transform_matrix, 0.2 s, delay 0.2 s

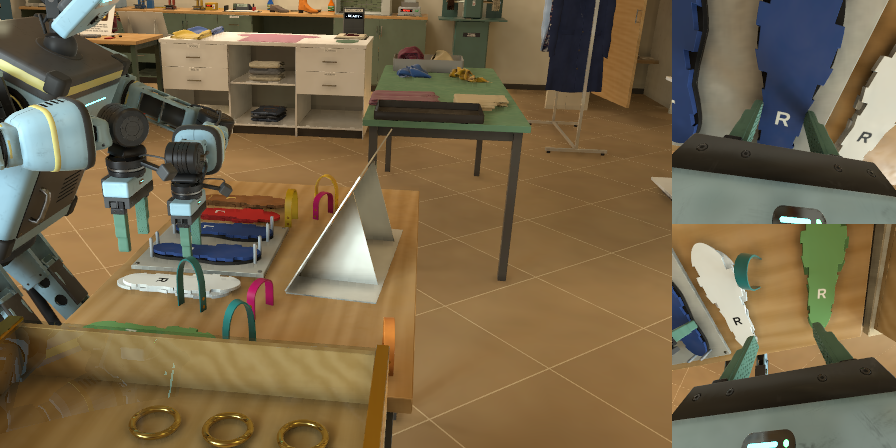R 398 -346 164, 1 1 -100, 0 -100 -1, 76. L 412 -77 34, 2 0 -100, 1 -100 0, 58. Base. Camera 902 -1458 636, -11 93 -35, 99 12 2
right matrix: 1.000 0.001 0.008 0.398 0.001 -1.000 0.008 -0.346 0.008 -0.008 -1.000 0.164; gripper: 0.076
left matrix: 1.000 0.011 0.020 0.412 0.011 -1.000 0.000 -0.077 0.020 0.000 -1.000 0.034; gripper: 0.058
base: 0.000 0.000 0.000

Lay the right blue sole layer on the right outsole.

left matrix: 1.000 0.010 0.018 0.412 0.010 -1.000 0.000 -0.078 0.018 0.000 -1.000 0.031; gripper: 0.045
